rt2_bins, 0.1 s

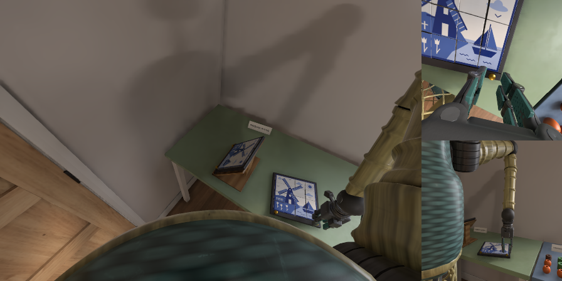R 280 -516 66, 0 -1 -100, -45 -89 1, 32. Camera 126 -11 883, 63 -8 -77, -12 -99 0

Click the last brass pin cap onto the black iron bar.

0 126 129 142 128 128 128 182
